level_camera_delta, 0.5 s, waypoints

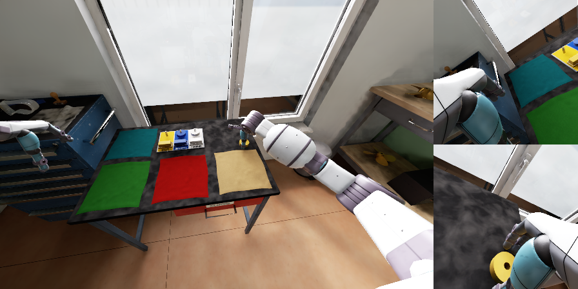R 164 604 631, 0 100 0, 21 0 98, 74, tips 21 11 153, 30 105 155, 6 105 155. L -593 395 358, 0 100 0, 17 0 -99, 119, tips 21 13 152, 30 -130 154, 6 -130 154. Base. Head -10 45. Camera 1426, 0 71 71, 100 0 0

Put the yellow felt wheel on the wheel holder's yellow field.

R500500500500500500483t500508500i500490500m500490500 L500500500 B500500500 E501500
